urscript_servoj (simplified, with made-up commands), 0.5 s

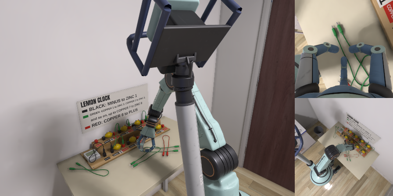R joints 12 22 111 39 58 21, 394 40 50, -11 53 -84, 47 -72 -51, 28, tips 0 -22 132, 19 11 132, -19 11 132. Torso joints 195. Base. Camera -300 563 697, 72 -60 -34, -65 -76 -4
servoj([0.2070, 0.3825, 1.9403, 0.6744, 1.0121, 0.3603])
rq_move(204)
set_thumb([0.000, -0.022, 0.132])
set_index([0.019, 0.011, 0.132])
set_middle([-0.019, 0.011, 0.132])
set_torso([0.195])
set_base([0.000, 0.000, 0.0000])

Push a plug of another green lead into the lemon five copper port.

servoj([0.0765, 0.4354, 1.8888, 0.5892, 1.0343, 0.6301])
set_index([0.020, 0.011, 0.132])
